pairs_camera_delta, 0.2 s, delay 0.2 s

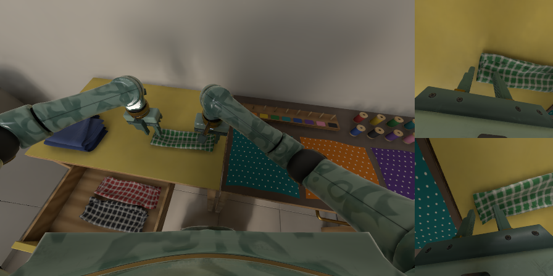R 10 5 597, -6 52 85, -99 -16 3, 41. L -215 -23 613, 5 53 85, 99 9 -12, 41. Base. Head 0 58. Camera 1306, 0 -53 -85

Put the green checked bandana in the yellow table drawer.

R: position x=+0 y=+2 z=+3 rotation rx=+0.0 ry=+0.0 rz=+0.1 | L: position x=+1 y=+2 z=+3 | base forward=+0 left=+0 turn_left=+0.0
